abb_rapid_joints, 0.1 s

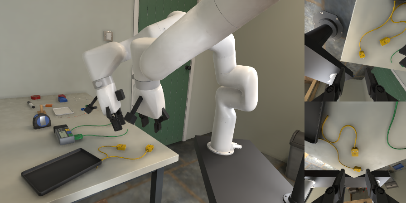R joints 45 28 -32 91 19 86 8, 520 -136 112, -36 -1 -93, 2 -100 0, 46. L joints 37 5 8 119 22 49 91, 389 -73 146, -10 -32 -94, 86 -50 8, 46. Camera 346 529 382, 7 -96 -26, -99 -9 6
T_ROB_R: MoveAbsJ [45.0,28.1,-31.7,91.1,18.8,86.2,8.1], vmax, fine, tool0;
T_ROB_R: g_MoveTo 46.3;
T_ROB_L: MoveAbsJ [37.1,4.6,7.9,118.6,22.0,49.4,90.9], vmax, fine, tool0;
T_ROB_L: g_MoveTo 46.0;

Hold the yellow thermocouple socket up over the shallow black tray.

T_ROB_R: MoveAbsJ [44.9,28.1,-31.7,91.1,18.8,86.3,8.0], vmax, fine, tool0;
T_ROB_L: MoveAbsJ [37.5,5.9,7.8,119.3,23.9,47.0,102.5], vmax, fine, tool0;
